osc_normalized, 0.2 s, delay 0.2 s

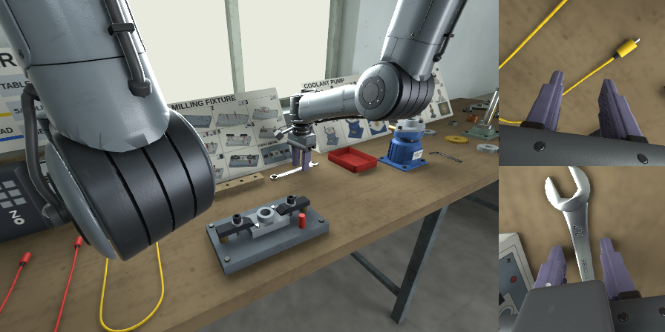R 413 -270 20, 0 0 -100, -99 -10 0, 40. L 319 282 112, 0 0 -100, 63 -78 0, 40. Base. Camera -206 190 414, 82 -34 -46, -42 -91 -7

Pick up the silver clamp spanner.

[0.000, 0.001, -0.005, 0.000, 0.000, 0.000, 1.00, 0.000, 0.000, 0.000, 0.000, 0.000, 0.000, 0.15, 0.000, 0.000, 0.000]
